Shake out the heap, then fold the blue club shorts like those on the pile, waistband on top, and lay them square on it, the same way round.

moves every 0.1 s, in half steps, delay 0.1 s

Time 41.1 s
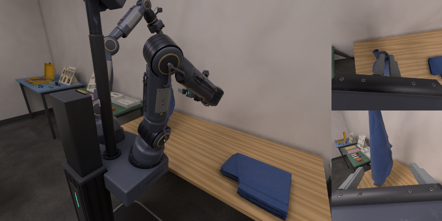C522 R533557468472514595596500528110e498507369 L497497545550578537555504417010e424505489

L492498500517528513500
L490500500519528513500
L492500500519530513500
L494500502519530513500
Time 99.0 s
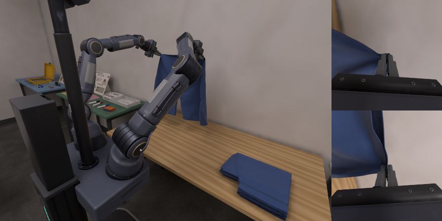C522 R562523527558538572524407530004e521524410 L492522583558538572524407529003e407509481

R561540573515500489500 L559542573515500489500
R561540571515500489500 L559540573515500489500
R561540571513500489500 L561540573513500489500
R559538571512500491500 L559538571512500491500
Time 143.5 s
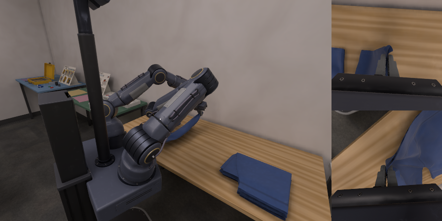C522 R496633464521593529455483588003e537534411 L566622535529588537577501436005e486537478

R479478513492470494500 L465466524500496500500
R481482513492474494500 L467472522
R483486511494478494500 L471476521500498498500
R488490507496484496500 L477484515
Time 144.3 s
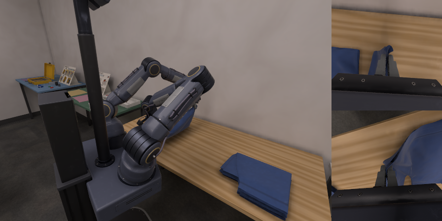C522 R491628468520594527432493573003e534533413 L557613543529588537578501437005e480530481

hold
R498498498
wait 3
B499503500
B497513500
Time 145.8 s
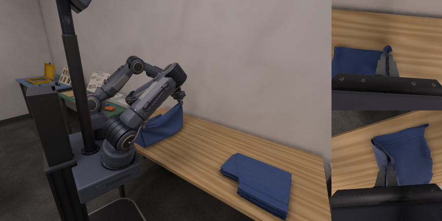C522 R461628492520594527432493573003e503533439 L528613566529588537578501437005e448530507

B492532500
L502498494500498500500 B496517500
hold
hold
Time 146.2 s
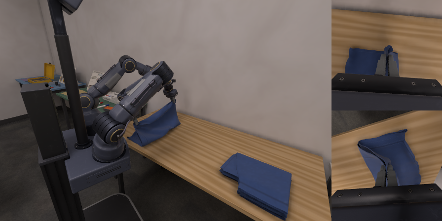C522 R452628500520594527432493573003e496533444 L518613574529588537578500437005e441531512

hold
hold
L496498502
hold
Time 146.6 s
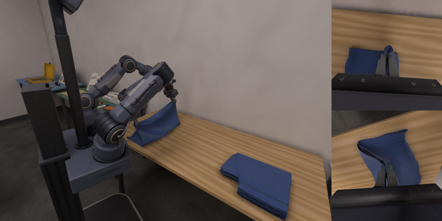C522 R452628499520594528432493573003e496533445 L519613574529588537578500438005e441530512

hold
hold
hold
hold
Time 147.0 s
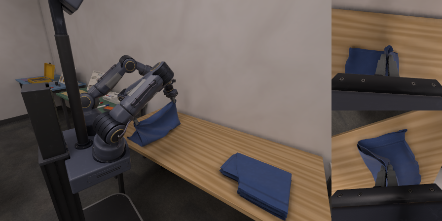C522 R452628499520594528432493573003e496533445 L519613574529588537578500438005e441530513

hold
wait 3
R496500500498496498500 L494502502500500498500
R494504504498490498500 L490506506498500496500
R492506506498484496500 L486510509496500496500
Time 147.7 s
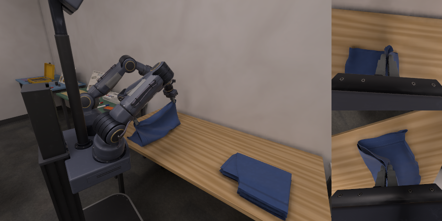C522 R452629500520594527430494571003e495533445 L518614575530588536578499438005e440530513

R490508508496480494500 L481512511496500494500
R488510509494476492500 L477516515494500492500
R486514509494472490500 L473520517492500490500
R486516509494468490500 L471524519492498490500
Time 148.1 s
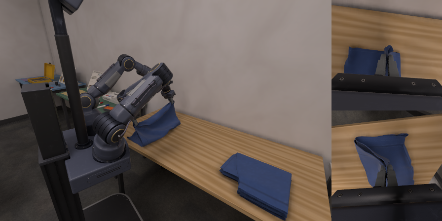C522 R450631502520594528419500558003e494535450 L514618578535588533578492438005e437529519

R485516511492468490500 L473524519494500490500
R488514509492468490500 L475524517494500492500
R488516509494468490500 L475524517492500490500
R488516507494468490500 L475524515492500490500
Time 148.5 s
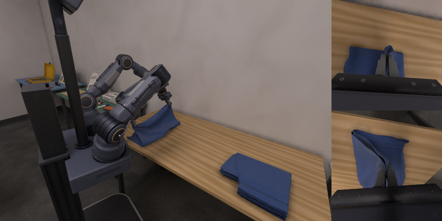C522 R447635505521594528408509537003e492538455 L508624582541587529577484439005e432529526

R488518507492470490500e497520522 L475524517492500490500
R490518508492468490500 L477526515492500490500
R490518508494468490500 L477526515492500490500
R490518506494468490500 L477526515494500490500
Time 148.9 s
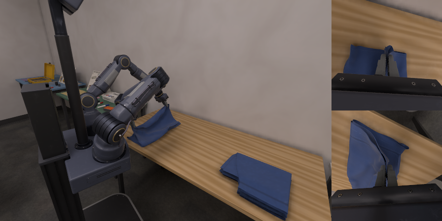C522 R445639507521594528403518514003e490541459 L504630586547585524576475440005e426531536

R490520506492470490500 L479524515494500490500
R492520506492468490500 L479528513492500490500
R492520506492468490500 L481528513492500490500
R492522506494468490500 L481528513492500490500
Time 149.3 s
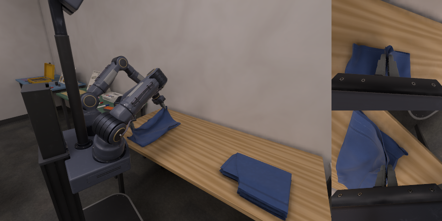C522 R444643508522593528404526491003e488544463 L499636589553582520574467441005e419535545

R492522504494470492500 L481526511492500490500
R494520502492470492500 L481526511492500490500
R494520504492470490500 L484528509494500490500
R494520504493468488500e493518518 L486528509494500490500
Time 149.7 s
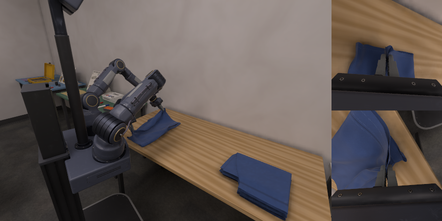C522 R442648510522593528410531468003e486546467 L496642592559579516571459443005e411542555

R496520502494468490500 L486526507492500490500
R498520500494468490500 L486526507492500490500
R496522500492468490500 L486524509492500490500
R496522502492468490500 L486526507492500490500
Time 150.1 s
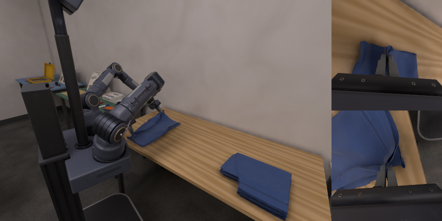C522 R441653510523593529423535447003e484549470 L493648594564576512568451445004e403550562

R496522502492470490500 L488526507494500490500
R498518500494474490500 L492522506494500492500
R498514498494478492500 L492516504494498494500
R498510498496484496500 L494512502496498494500
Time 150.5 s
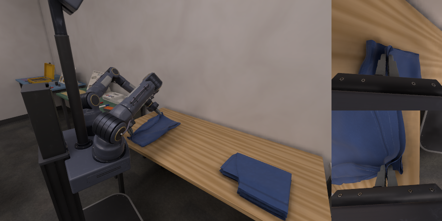C522 R441657511524593529437537431003e482551473 L491653596569572509565444448004e396559567

R498508498498488496500 L496508500498500496500
R500504498 L498504500
hold
hold
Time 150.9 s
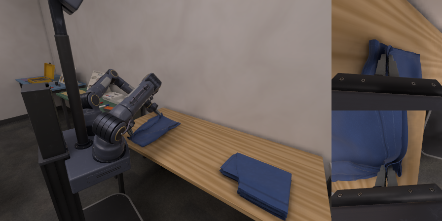C522 R441658511524593529442538428003e481551473 L490654596570571508564443449004e394561569

hold
R498500498 L498502498
R498502498500498500513 L496506500500500500511
R498500498498498502500 L496506502
R498498498496500504525 L496502502500500500524
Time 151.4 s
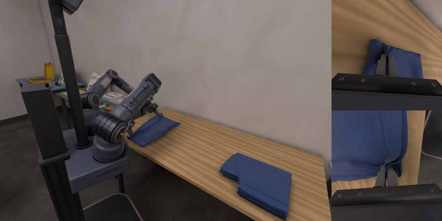C522 R441658511523593529442538427003e481551473 L490656597570571508564443449004e394563569

R496494496494500506500 L494496502
R494494492492500506531 L490492504500500500517
R493492488490500510500e521504489 L486486507
R487490481485500511500e523508489 L481482513
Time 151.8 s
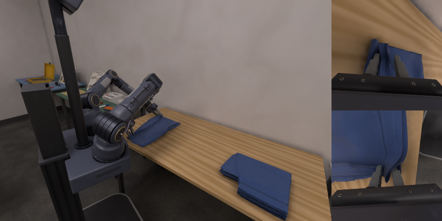C522 R440658510520595524441531426034e483551472 L488655598570571508564443449034e392562569

R485482479485500513500e521500485 L477474515
R485474481485500511500e517494485 L475468515
R493468486 L479470511
R500462492496500502503 L488476503
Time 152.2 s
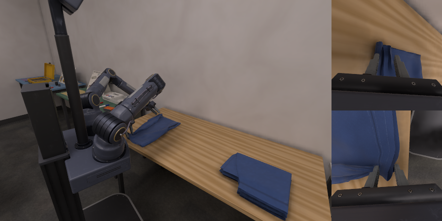C522 R437653507511598514439518423034e487550469 L484650601570571508564443449034e388558568

R506450494 L490474500
R508436494500500500506 L488468497
R512428493500502500500 L484458499
R514426493500508502504 L480452497
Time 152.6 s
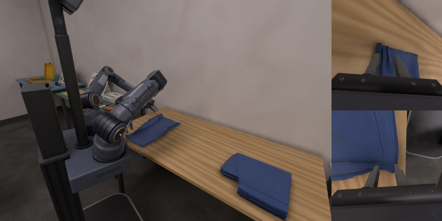C522 R438642506511598514439517423040e489542462 L481644602570571508564443449034e386553566

R516434493502518502500 L480452497
R518442493504526502503 L482456495
R518448493504532504500 L486460493
R520448493502534504503 L486464491502502502500
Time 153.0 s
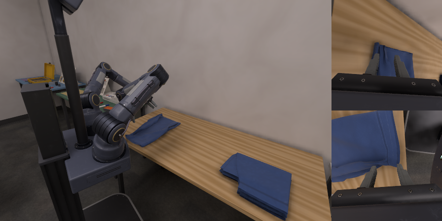C522 R442629505511598514428517433047e491535453 L477635602570571508564443449034e382546563

R520450493502534504500 L488468489502504508500
R522450493504534504504 L489468487503504512500
R524452491504532504500 L489470485503506514500
R524452491504532502503 L487472483503506516500
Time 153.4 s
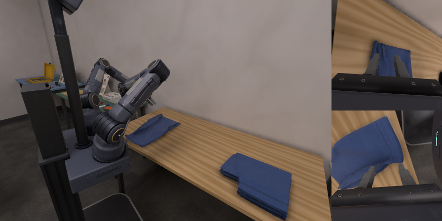C522 R447618504511599513413516453054e492529445 L475629600566575508566448446034e384537558

R524456493502534502500 L487472485505506516500
R524456493502534504503 L489472485505506514500
R524458493504534504500 L489472485505506514500
R526460493504532504504 L489472485503506516500
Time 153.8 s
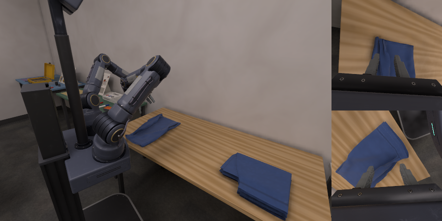C522 R452609503511599512404514476060e491524437 L472623597558581507569457442034e388530552

R528462491504532504500 L489474483503506516500
R528464491502532504503 L489474483503506514500
R530464493502534502500 L487476481503506514500
R530466493504534502503 L487476483505506516500
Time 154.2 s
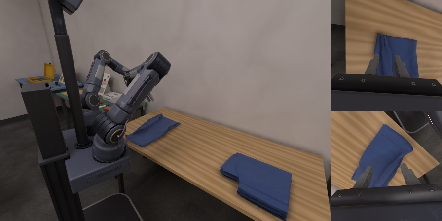C522 R458601502511599511401511500067e491521431 L470618594549587507570466438034e390525547

R532468494504534504500 L489478481505508516500
R532472492504532504503 L491478482503508516500
R534474492502532504500 L491480482503506516500
R534476494502532502504 L491480480505506514500
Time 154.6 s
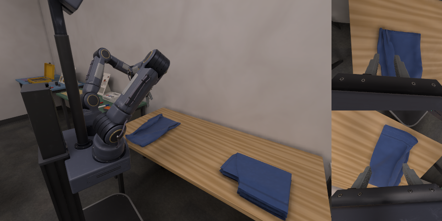C522 R465595501511599511403509524073e490519425 L468614591538592507570476433034e392521543

R534478494504532504500 L489482477505506514500
R536480492504534504503 L489484477503506516500
R538482492504534504500 L491486480503506516500
R538486494502532502503 L493486480503506514500
